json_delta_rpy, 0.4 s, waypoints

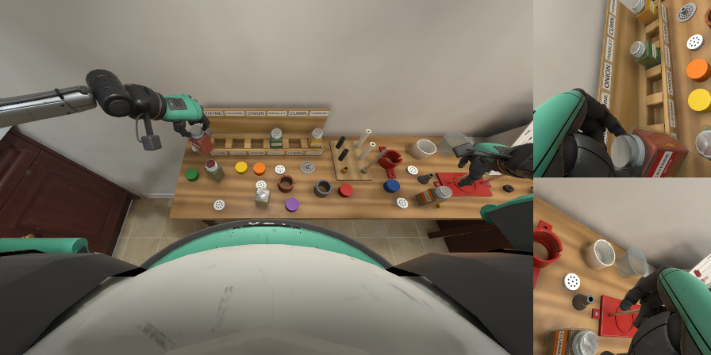R 298 -547 994, -12 -23 -97, 90 -44 -1, 33, tips 15 14 124, 15 80 126, 6 43 74, -10 40 66, -22 39 59. L 426 207 1022, 22 14 -96, -51 86 1, 20, tips 15 -22 124, 14 -70 125, 7 -45 64, -10 -43 57, -22 -41 52. Base. Head 0 63. Camera 69 1 1434, 44 0 -90, 0 -100 0

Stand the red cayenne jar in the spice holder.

{"right": {"position": {"x": -16.6, "y": -30.0, "z": -50.4}, "rotation": {"roll": 0.1, "pitch": 0.1, "yaw": -5.8}, "thumb": {"thumb_x": 0.1, "thumb_y": -0.1, "thumb_z": 0.0}, "index": {"index_x": 0.0, "index_y": 0.2, "index_z": 0.0}, "middle": {"middle_x": -0.8, "middle_y": 0.0, "middle_z": 0.2}, "ring": {"ring_x": -0.1, "ring_y": -0.6, "ring_z": 0.1}, "little": {"little_x": 0.1, "little_y": 0.1, "little_z": 0.0}}, "left": {"position": {"x": 83.0, "y": -72.6, "z": -45.0}, "rotation": {"roll": -0.4, "pitch": -1.0, "yaw": 25.4}, "grip": 0.06, "thumb": {"thumb_x": 2.5, "thumb_y": -25.3, "thumb_z": -7.5}, "index": {"index_x": 4.2, "index_y": 25.4, "index_z": -8.3}, "middle": {"middle_x": 0.0, "middle_y": 0.0, "middle_z": -0.2}, "ring": {"ring_x": -0.1, "ring_y": 0.3, "ring_z": 0.2}, "little": {"little_x": 0.1, "little_y": -0.5, "little_z": -0.6}}, "base": {"forward": -0.2, "left": -0.1, "turn_left": 0.0}}
